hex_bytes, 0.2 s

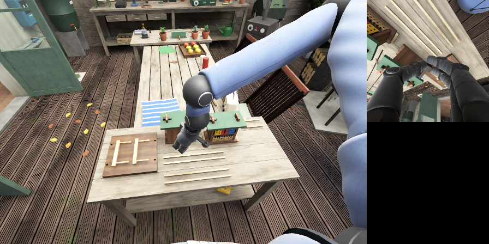R 6 609 428, -14 94 30, -67 13 -73, 2, tips 0 -14 175, 15 6 174, -15 16 178. Base. Camera 861, 0 73 68, 100 0 0

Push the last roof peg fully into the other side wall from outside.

8B55677B780B86E623FFF800800800800800800800800800800800800
